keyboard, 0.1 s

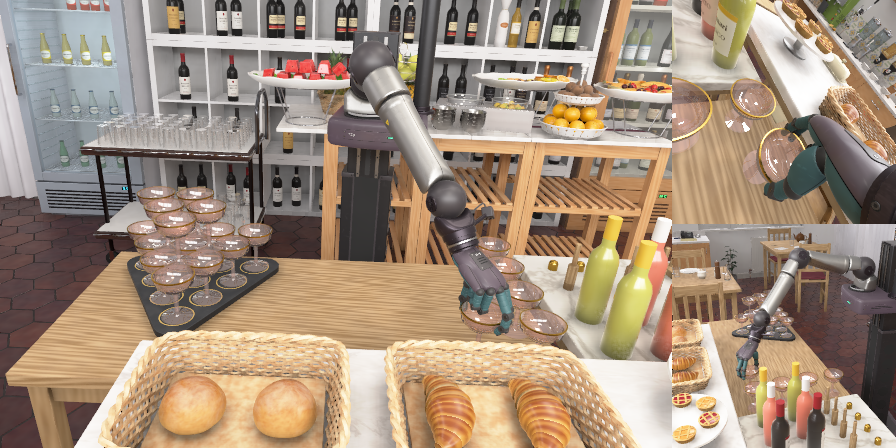R 305 530 818, 0 100 0, 58 0 -81, 76, tips 15 2 125, 24 95 126, 6 92 125, -9 40 60, -21 40 55. Base. Camera 639, 1 39 92, 100 -4 0

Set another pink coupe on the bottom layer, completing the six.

> a17 r9 w9 x15 little 0 1 -1
